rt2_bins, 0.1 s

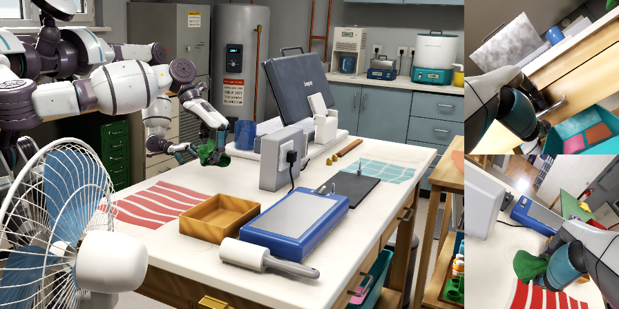R 895 -111 1008, 1 -1 -100, 98 -20 1, 5, tips 21 37 155, 30 63 155, 6 62 155. L 446 530 722, 75 -1 -67, -67 2 -75, 27, tips 21 -34 153, 29 -82 155, 6 -81 154. Base. Camera 1574 -1301 1417, -44 85 -28, 88 47 4

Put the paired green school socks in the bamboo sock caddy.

0 139 113 129 127 128 135 255 128 128 128 128 128 128 128 128 128 122 126 139 128 131 126 198 128 128 128 128 128 128 128 128 128 128 128 128
